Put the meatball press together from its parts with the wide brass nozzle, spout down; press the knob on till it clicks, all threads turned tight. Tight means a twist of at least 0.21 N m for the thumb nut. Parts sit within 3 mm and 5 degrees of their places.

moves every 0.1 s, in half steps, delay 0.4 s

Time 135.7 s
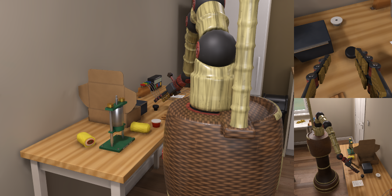C515 R523623683447564556572500569058e558503571

hold
hold
hold
hold
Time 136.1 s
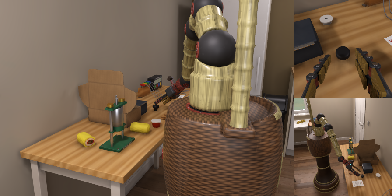C515 R523625686449563558575500566058e557506571

R497496497
hold
R499496496
hold
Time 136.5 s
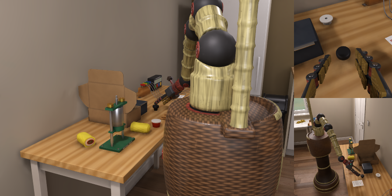C515 R522625686449564558575500566058e557506571

hold
R495510507
R488524516
R482530519
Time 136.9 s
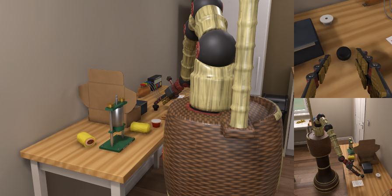C515 R522625685449564558575500566058e556506571

R483522520502502499472
R486518517
R488512513
R492506507501500502500
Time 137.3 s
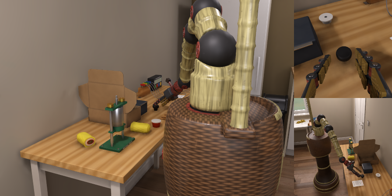C515 R519630689449564558575500566058e555512574

hold
hold
hold
hold
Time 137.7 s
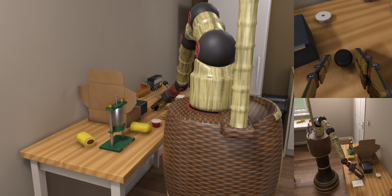C515 R516634692450564558576500565047e553517575

hold
hold
hold
R503492497
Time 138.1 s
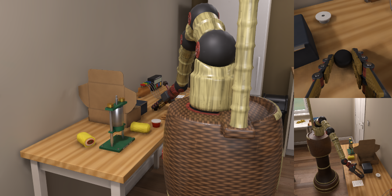C515 R516634692450563559576500565042e553518575

hold
hold
R502496496
hold
